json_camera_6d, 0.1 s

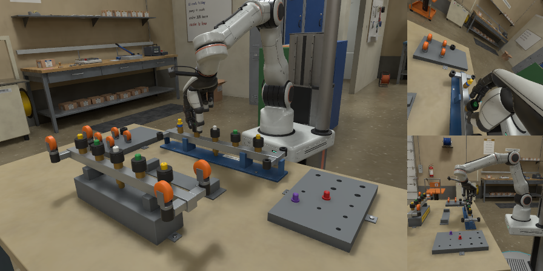R -25 -36 990, 7 94 35, -31 -31 90, 36, tips 21 38 176, 34 95 178, 9 95 178, -14 57 93, -30 55 84. Base. Camera 402, -5 -94 -33
{"arm": {"position": [-0.025, -0.036, 0.990], "rotation": [-0.947, 0.172, -0.270, -0.312, -0.308, 0.899], "gripper": 0.036, "thumb": [0.021, 0.038, 0.176], "index": [0.034, 0.095, 0.178], "middle": [0.009, 0.095, 0.178], "ring": [-0.014, 0.057, 0.093], "little": [-0.030, 0.055, 0.084]}, "base": [0.000, 0.000, 0.000]}

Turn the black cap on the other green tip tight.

{"arm": {"position": [-0.024, -0.037, 0.989], "rotation": [-0.709, 0.285, -0.645, -0.703, -0.212, 0.679], "gripper": 0.036, "thumb": [0.021, 0.038, 0.176], "index": [0.034, 0.094, 0.178], "middle": [0.009, 0.095, 0.178], "ring": [-0.014, 0.057, 0.094], "little": [-0.030, 0.056, 0.084]}, "base": [0.000, 0.000, 0.000]}
